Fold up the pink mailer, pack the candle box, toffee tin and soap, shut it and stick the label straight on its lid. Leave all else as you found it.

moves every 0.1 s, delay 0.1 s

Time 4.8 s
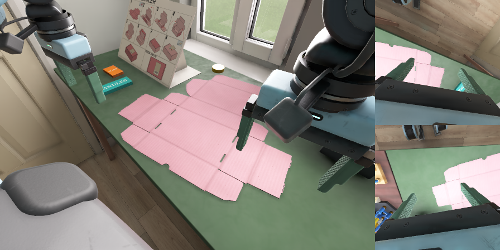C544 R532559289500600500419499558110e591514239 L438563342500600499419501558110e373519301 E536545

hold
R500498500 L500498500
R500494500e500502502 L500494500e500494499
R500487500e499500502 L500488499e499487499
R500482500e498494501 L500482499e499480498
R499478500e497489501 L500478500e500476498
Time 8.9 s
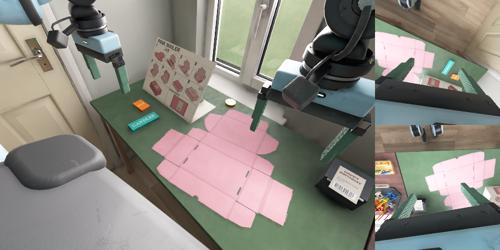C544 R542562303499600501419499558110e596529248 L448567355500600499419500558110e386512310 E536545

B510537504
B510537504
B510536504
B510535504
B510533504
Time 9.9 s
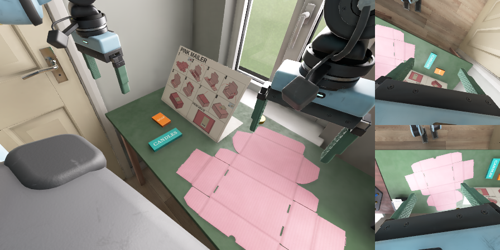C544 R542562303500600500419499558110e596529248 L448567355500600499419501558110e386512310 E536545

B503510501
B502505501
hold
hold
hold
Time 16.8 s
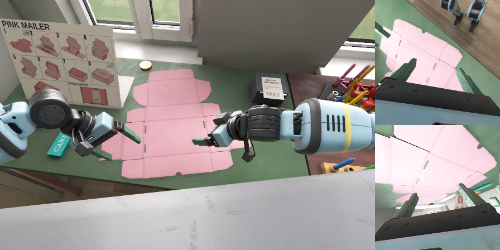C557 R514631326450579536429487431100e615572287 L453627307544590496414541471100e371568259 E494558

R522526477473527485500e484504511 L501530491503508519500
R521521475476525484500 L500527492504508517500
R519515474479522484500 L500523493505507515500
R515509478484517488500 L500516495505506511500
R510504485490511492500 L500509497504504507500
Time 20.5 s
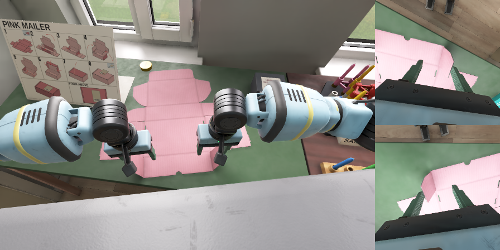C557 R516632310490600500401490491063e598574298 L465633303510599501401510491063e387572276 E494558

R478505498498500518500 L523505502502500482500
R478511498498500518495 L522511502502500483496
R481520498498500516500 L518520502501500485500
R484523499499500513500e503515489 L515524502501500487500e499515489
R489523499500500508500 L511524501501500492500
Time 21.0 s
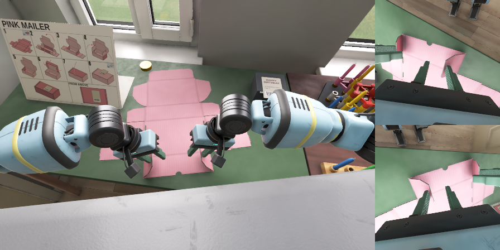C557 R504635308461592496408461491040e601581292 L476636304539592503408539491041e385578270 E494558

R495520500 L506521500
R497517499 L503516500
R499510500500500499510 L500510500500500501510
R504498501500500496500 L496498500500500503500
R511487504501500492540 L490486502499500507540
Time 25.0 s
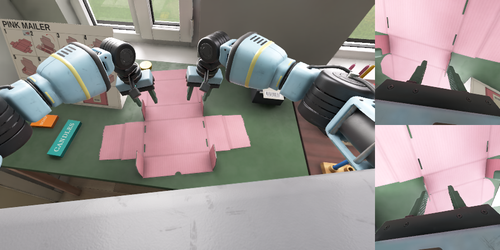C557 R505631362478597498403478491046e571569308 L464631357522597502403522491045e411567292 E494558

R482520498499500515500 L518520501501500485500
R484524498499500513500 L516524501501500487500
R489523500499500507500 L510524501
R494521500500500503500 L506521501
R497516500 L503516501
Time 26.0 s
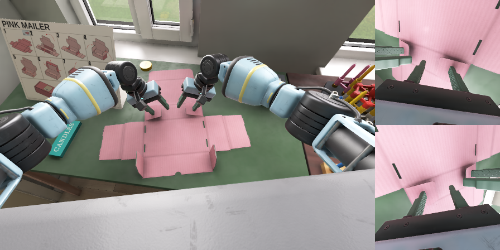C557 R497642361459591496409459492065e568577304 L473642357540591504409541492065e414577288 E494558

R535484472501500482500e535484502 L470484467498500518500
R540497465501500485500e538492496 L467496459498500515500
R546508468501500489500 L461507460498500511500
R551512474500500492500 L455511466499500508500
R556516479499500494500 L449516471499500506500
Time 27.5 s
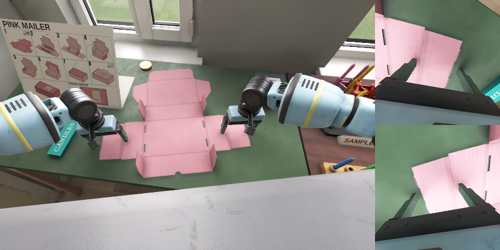C557 R545650339495600500401495491100e606573293 L429650327505600501401505491100e380571270 E494558

R492502502 L509502501
R489501502 L512501502
R489500501 L511500502
R492497500 L508497501
R495492500 L504492501
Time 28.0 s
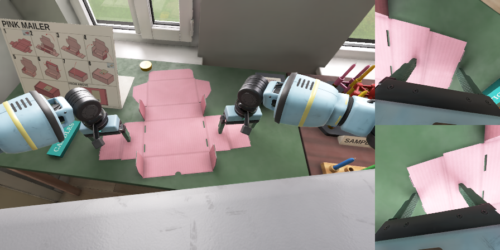C557 R542650339496600500400496492101e604574294 L432650327504600500401504491100e382572271 E494558

R496485500 L503485501
R494480500 L506480500
R488476499 L512476501
R482473498 L518473502
R475475498 L526475502e508490512
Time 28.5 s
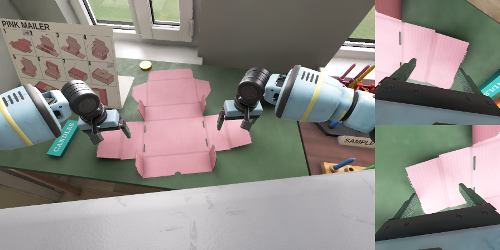C557 R540642339496600500400496491102e604571295 L434642327504600500401504490101e381569272 E494558

R475481498 L526481502
R497499500 L503499500
R522518502 L477519498
R529534502e516507488 L470534497
R523538502 L476538498
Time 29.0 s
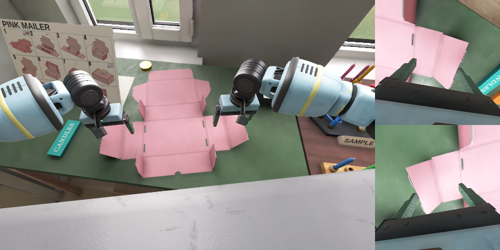C557 R538638339496600500401495491101e604570296 L436638327504600500401504491100e382567273 E494558

R513526501 L487527499
R505509501
L500500500
hold
hold
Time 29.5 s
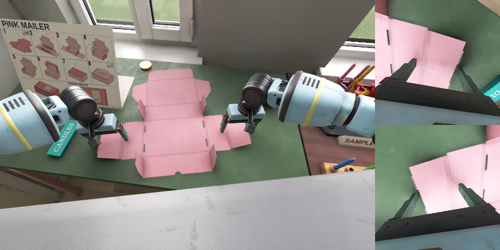C557 R544649339495600500401495491101e606573293 L430649327505600501401505491100e380571269 E494558

hold
R495501500 L505501500
R491501500 L509501501
R490496500500500501500 L510496501500500499500
R491489499500500502500 L508489501500500498500
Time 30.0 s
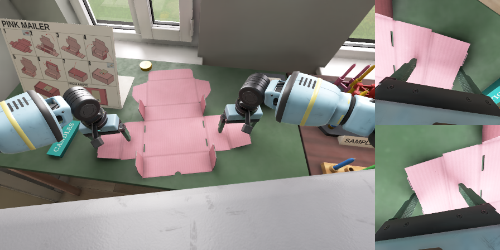C557 R542649339495600500401495491101e605573294 L433649327505600500401505491100e381571270 E494558

R489481499499500505500 L511481501501500495500
R485477498499499508500 L516477501501500492500e495491500
R480476498499499511500 L521476502501500489500
R477480497499500511477 L523480502501501489478
R480489498 L520489502
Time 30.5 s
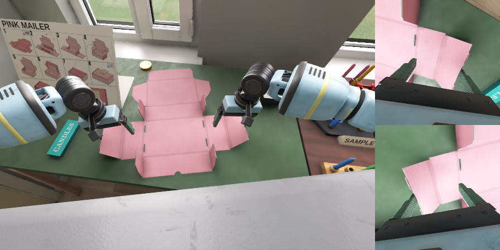C557 R535638339482598499402482491101e606571294 L440638328518598502402518490100e380568270 E494558

R485498498500500501460 L515498502500500499460
R493506499500500495471 L506505501499500505472
R502509500500500491463 L498509500499500509464
R506509501501499489500 L494509499499500511500
R508507501501500490469e491496506 L492507499499500510469
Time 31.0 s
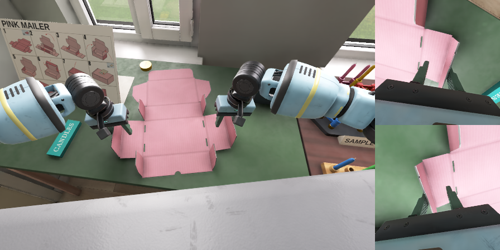C557 R531638338489599499401489491036e602571296 L443638328511599501401511491036e383568273 E494558

R510504501501500492500e496495504 L491503499499500508500
R509500501501500495480 L491500499499500506480
R508498500500500497500 L492499499
R503496500 L497497499
R503496500 L497496499
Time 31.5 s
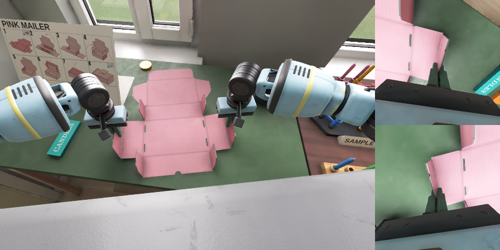C557 R536639339500600500400500491002e600570298 L439639328500600500400500491002e385568275 E494558

R502494500 L498493500
R499487500 L501486500
R495479500 L504479501
R488474499 L512474502
R481472498 L520472502
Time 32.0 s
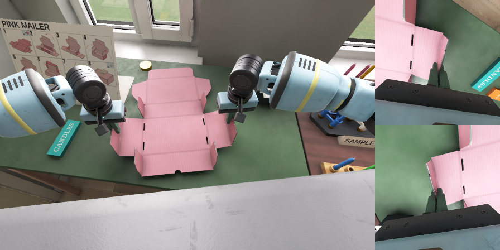C557 R535632339501600500400501491002e601568299 L440632328499600499400499490002e384565276 E494558

R474476498500500499500 L526476502500500501500e514489516
R471480498500500497500 L529480502500500503500
R476487498 L525487502
R486494499500500501500 L514494502501501499500
R507504500499500508500e518501492 L492504499502501492500
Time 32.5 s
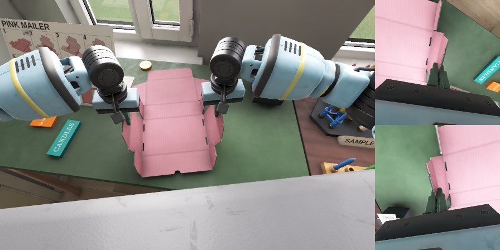C557 R523621337504600500401504490002e592564304 L452621329496600499401496490002e391561283 E494558

R526511501499500516518e542505479 L474512497502500484518
R532516502498501519500e548509471 L468516497502500481500
R526517502498501518521 L473516497502500482526
R517511502499500513500 L482511499502500487500
R510501501499500508510 L490502499501500493509
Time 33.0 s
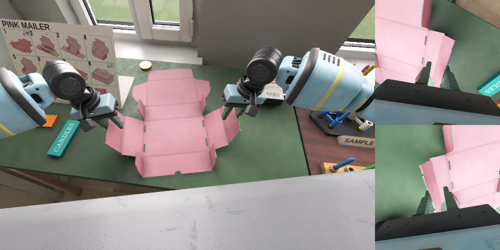C557 R534628339477597498403477491030e608567294 L440628328523597502403523490031e378564270 E494558

R509484501499500505500 L490484500501500495500
R512472501500499503540 L489471498500501496540
R506473500501497499500 L494473499500503501500
R497483499501494494540 L503483499501506506540
R487488499503488490532 L511488498501512511540
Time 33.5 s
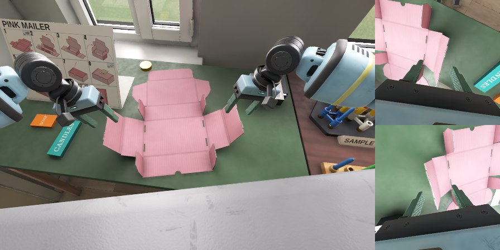C557 R538618339473596497405472488076e614564291 L436619327528596503404528494075e373562265 E494558

R480488499504483488500 L515487496501517513528
R474493498504478490500 L519492490502522512500e514491519
R469498497504474492500e467494522 L521497485502526509500e512493515
R467502497503472494500e466495519 L520501483502528507500
R466503497502471495500 L520503482501529506500
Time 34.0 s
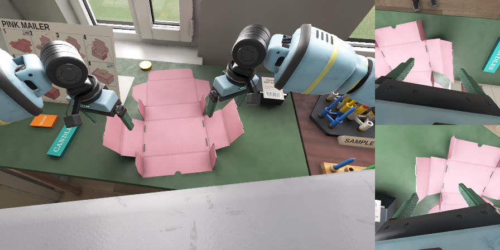C557 R525614338491600498414491451101e601561301 L445614322509600500406508532110e379557274 E494558

R465505497502471496500 L520505482501529505500
R465507497503471496508 L519507482501529504500
R466509497503472497500 L515510483501529503500
R466513497502471498500 L512513484501529502500
R467518498501471499500 L509517484500529501500
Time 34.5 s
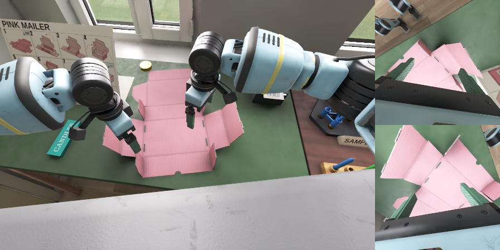C557 R506618336499600500451499413109e582561308 L455618313501600500437500577110e385559279 E494558

R468523497500471499500e468505504 L508518485500529501500
R470526497500472500500 L507518486500528500500e502504501
R473528498500474500500 L506516487500525500500
R479533499500480500500 L504512490500519500500
R486537499500487501500 L503509493500513500500
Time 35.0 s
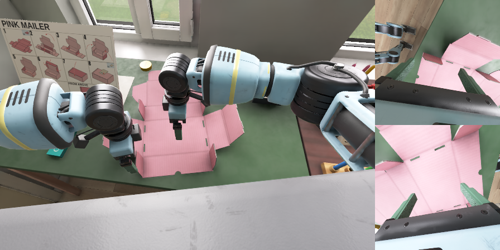C557 R490632334501600500501500400109e564564310 L458627305500600500482500598110e386561279 E494558

R493531499501494501500 L501504497500506500500
R498522500 L500501499500502500500
R500512500500500500500 L500500500
R500504500
hold
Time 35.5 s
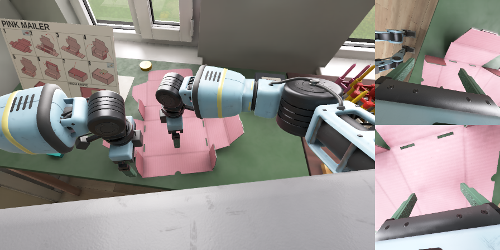C557 R488644334500600500509500400109e558571307 L459629304500600500491500600110e386562279 E494558

hold
R500505500 L500506501
R499511500 L500514502
R498517499 L500524502
R498519500 L500531502
R500516500 L500529502
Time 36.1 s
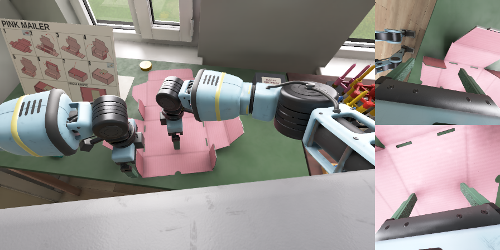C557 R487648334500600500509500400109e557574306 L459635304500600500491500600110e387565279 E494558

R500501501 L500493500
L500482499
hold
hold
hold
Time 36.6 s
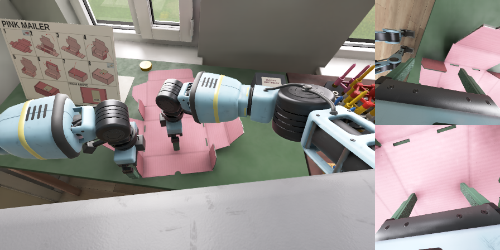C557 R487649334500600500509500400109e556574306 L459637304500600500491500600110e388567278 E494558

R501501500 L500507501
R501502500 L500513501
R501504500 L500517501
R501506500 L500515502
R501508500 L500509501
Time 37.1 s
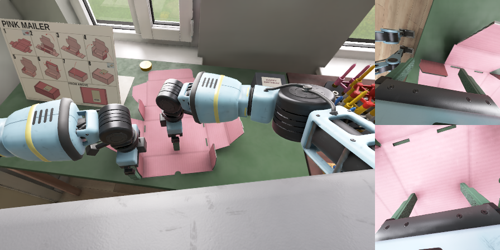C557 R487650334500600500509500400109e557574306 L459641305500600500491500600110e388569278 E494558

R501509501 L500503501
hold
hold
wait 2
L499500502
hold
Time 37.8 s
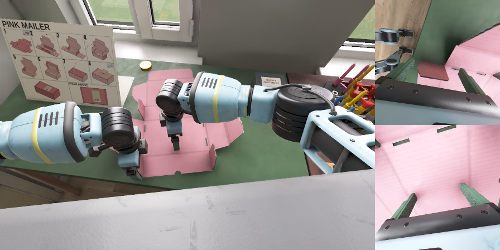C557 R487650335500600500509500400109e556575306 L459644305500600500491500600110e389570278 E494558

hold
L500500502
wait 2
R501511501 L499498509
R501514501 L498496516
L498493516
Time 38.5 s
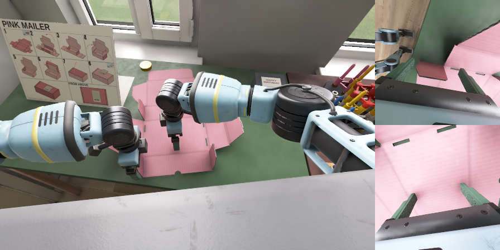C557 R487650335500600500509500400109e556575306 L459643307500600500491500600110e389570279 E494558

L498492515
L498489518
L498487520501499500500
L497486522e503489507
L497487523e503489507
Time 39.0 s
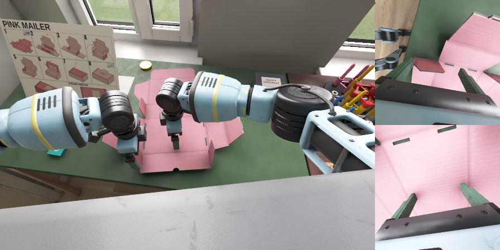C557 R487650336500600500508500400108e556575306 L458638313500600499491501600110e390567281 E494558

L497488526505500501500e503491506
L497490529508500501500e503493504
L497494531509500501500e503494504
R502513497 L497498532508500501500
R502505497 L497504529508500501500
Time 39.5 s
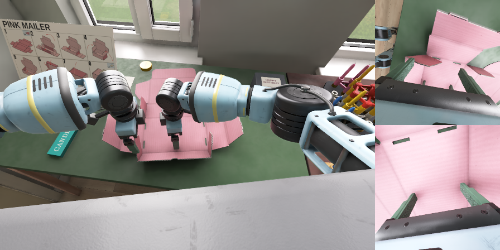C557 R487650336500600500508500400108e556575306 L457631325499600505491495599110e392562284 E494558

R502494497 L497507526508499501500
R501473498 L498508515
R499452500
R500445496e511472510
R502452491e511475508
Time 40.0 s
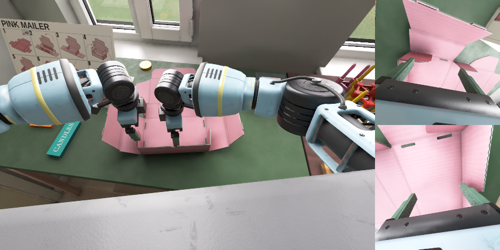C557 R487638334500600500509500400109e559570308 L457630334499599511490488599110e395562285 E494558

R502468483 L499507500502500500500
R503487477
R503503480
R502509488
R500508495
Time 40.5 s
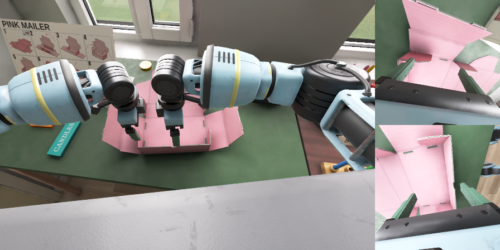C557 R488625326500600500509500400109e565564310 L457631335499599512490488599110e394562285 E494558

hold
R500501500
hold
R500502501500500500495
R499509502500501500500
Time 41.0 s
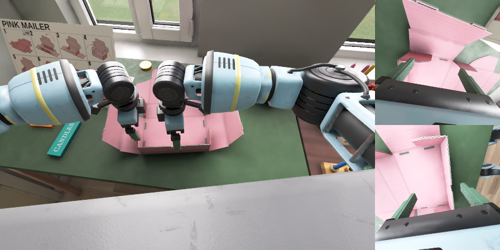C557 R489627324500600500509500400108e565565309 L457631335499599512490488599110e394562285 E494558

R498518503500503500500
R498531504500503500500
R499540505500503500496
R499540504
R499532502e494512495
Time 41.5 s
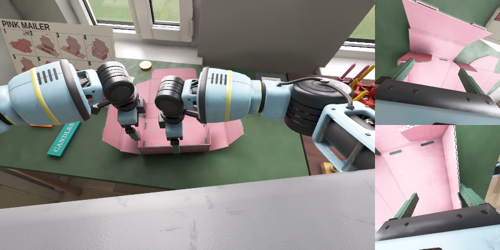C557 R488641326500600500504500400100e563571307 L457631335499599512490488599110e394562285 E494558

R500521501
R500511502500500500496
R500508502
R500509503500500500496 L499505499
R500510503 L499499501501501501500
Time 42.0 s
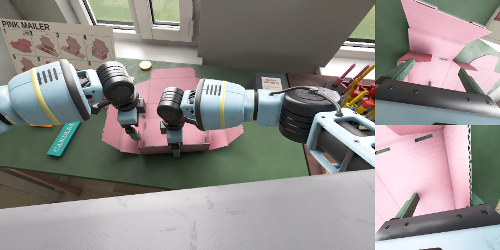C557 R488650327500600500504500400093e560576305 L457631335499599513490487599109e394562285 E494558

R500513502 L499491504501503500481
R501513501 L499482516500504500500
L497480527497503500500
L497487538495502500500
L497497545494501499500
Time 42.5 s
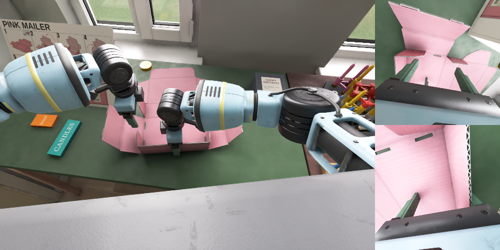C557 R488650328500600503504503400092e560576306 L456623343499599510495490599090e396559288 E494558

L497506544493501499500
L496511539494500500500
L497514527496500500500
L498513516
L499509507
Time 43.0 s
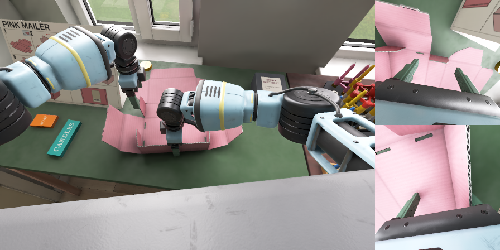C557 R487650328500600503504503400092e560576306 L454627361500600500496500600090e415559296 E494558

hold
hold
L499502502
hold
L499507502499499500500
L498513502
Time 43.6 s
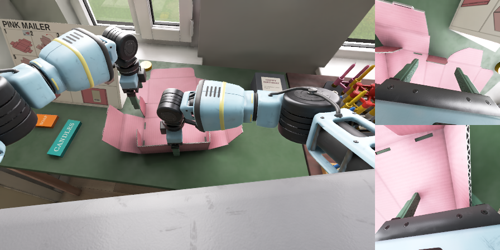C557 R488650328500600503504503400092e560576306 L454629362500600501496499600090e417560296 E494558

L498523502500499500500
L498532502
L499531501500499500500e511511499
L500523500e508507500
L500512495
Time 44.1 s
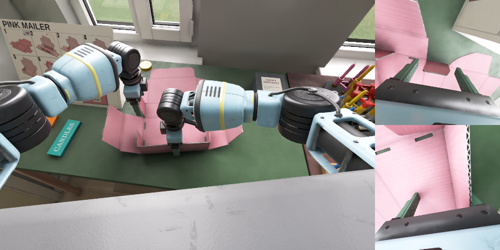C557 R488650328500600503504503400092e560576306 L454641362500600500494500600090e421566295 E494558

L500504488
L499495487
L500492488
L501491486
L502491483
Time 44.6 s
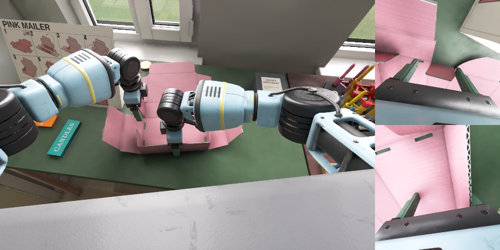C557 R488650328500600503504503400092e560576306 L454641357500600502493498600092e414566293 E494558

L502491481
L501491480
L502492476495501500500
L502494473492501500500
L503498472491500500500
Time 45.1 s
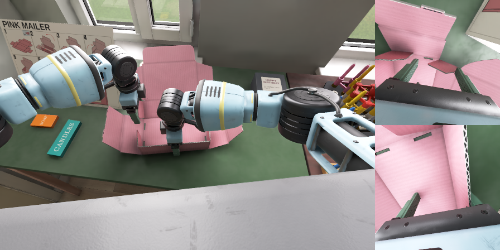C557 R487650328500600503504503400092e560576306 L455633349500600502494498600092e405563291 E494558

L502501474491500500500e493499498
L503506476e494501497
L502510479495500500495e494504496
L501511486499500500500
L500511493504500500489
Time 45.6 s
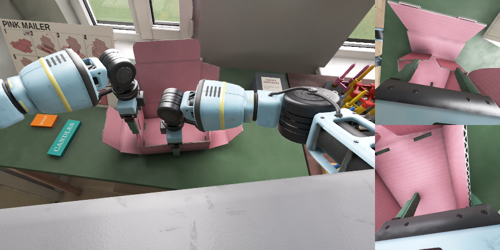C557 R487650328500600503504503400092e560576306 L456631337500600495494505600087e400562289 E494558

L499510498504500500500
L500507500501500500490
L500508500
L499507501
L499508501
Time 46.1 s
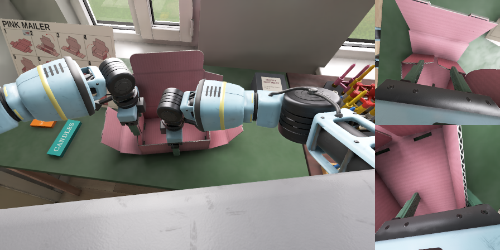C557 R487650328500600503504503400092e560576306 L456633335500600501493499600066e397563287 E494558

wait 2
R501503500497499499507
R502491501497498499500
R501470504497497500500
R501451502e508474510
R504447501499501501500
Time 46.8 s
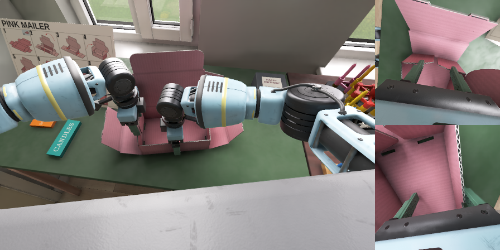C557 R488644328500600501507501400099e561573307 L457633334500600501493499600066e397562287 E494558

R509450502499505501500
R518463504499513501500
R528476506498521503460
R536488507498526504460
R540494508498529504460
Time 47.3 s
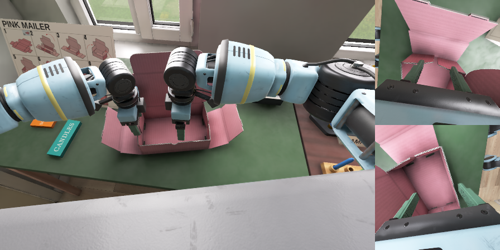C557 R496621329497600500489499401096e573563310 L457633334500600501493499600066e397563287 E494558

R540497509497530504460e541499490
R538498509496531504460
R537499509496531504468
R538499509495530504500
R540498510494530505500
